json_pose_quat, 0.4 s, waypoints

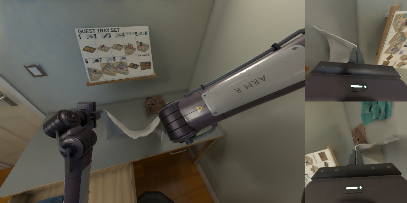R 474 -74 1130, 79 0 -61, -61 1 -79, 2. L 476 266 1129, 78 -1 -62, 62 -1 78, 3. Base. Head 0 43. Camera 136 0 1515, 73 0 -68, 0 -100 0
{"right": {"position": [0.474, -0.074, 1.130], "rotation": [0.311, -0.633, 0.638, -0.310], "gripper": 0.002}, "left": {"position": [0.476, 0.266, 1.129], "rotation": [0.308, 0.640, 0.633, 0.307], "gripper": 0.003}, "base": [0.000, 0.000, 0.000], "head": [0.001, 0.750]}

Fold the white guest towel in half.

{"right": {"position": [0.476, -0.074, 1.131], "rotation": [0.312, -0.633, 0.636, -0.312], "gripper": 0.000}, "left": {"rotation": [0.307, 0.638, 0.634, 0.310], "gripper": 0.000}}
